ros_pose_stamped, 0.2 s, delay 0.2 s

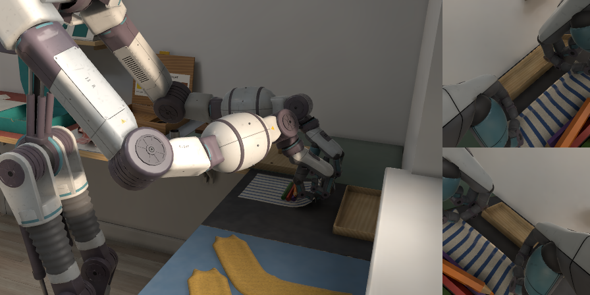R 727 93 26, 0 1 -100, 100 -3 0, 0, tips 24 47 133, 28 65 135, 9 56 79. L 762 259 26, 0 1 -100, -93 38 0, 0, tips 24 -47 133, 28 -65 135, 9 -56 79. Base. Camera 648 -1210 622, -14 93 -33, 99 16 3
right_pose: {position: {x: 0.7268, y: 0.0929, z: 0.0261}, orientation: {x: -0.718, y: -0.696, z: -0.003, w: 0.003}}
right_gripper: {position: 0.0000}
right_thumb: {thumb_x: 0.0241, thumb_y: 0.0471, thumb_z: 0.1328}
right_index: {index_x: 0.0279, index_y: 0.0646, index_z: 0.1349}
right_middle: {middle_x: 0.0088, middle_y: 0.0556, middle_z: 0.0790}
left_pose: {position: {x: 0.7616, y: 0.2592, z: 0.0259}, orientation: {x: -0.557, y: 0.830, z: 0.001, w: 0.004}}
left_gripper: {position: 0.0000}
left_thumb: {thumb_x: 0.0242, thumb_y: -0.0465, thumb_z: 0.1331}
left_index: {index_x: 0.0281, index_y: -0.0648, index_z: 0.1351}
left_middle: {middle_x: 0.0085, middle_y: -0.0557, middle_z: 0.0790}
base: {forward: 0.0000, left: 0.0000, turn_left: 0.000}

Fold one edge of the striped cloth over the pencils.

right_pose: {position: {x: 0.7176, y: 0.0946, z: 0.0359}, orientation: {x: -0.724, y: -0.690, z: -0.010, w: 0.009}}
right_thumb: {thumb_x: 0.0260, thumb_y: 0.0611, thumb_z: 0.1258}
right_index: {index_x: 0.0308, index_y: 0.0512, index_z: 0.1269}
right_middle: {middle_x: 0.0088, middle_y: 0.0553, middle_z: 0.0792}
left_pose: {position: {x: 0.7516, y: 0.2612, z: 0.0357}, orientation: {x: -0.564, y: 0.825, z: -0.001, w: -0.006}}
left_thumb: {thumb_x: 0.0260, thumb_y: -0.0622, thumb_z: 0.1247}
left_index: {index_x: 0.0308, index_y: -0.0502, index_z: 0.1266}
left_middle: {middle_x: 0.0085, middle_y: -0.0549, middle_z: 0.0794}
